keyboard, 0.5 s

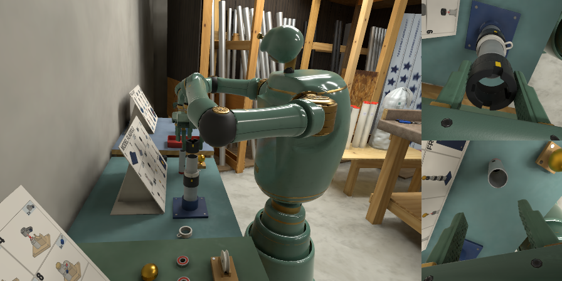R -98 376 1099, 1 100 0, 65 0 76, 62. L -43 317 834, 1 100 -1, 99 -1 16, 48. Base. Camera 575, 2 33 94, 100 -7 0

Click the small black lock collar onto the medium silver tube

L> d1 f23 s2 x10
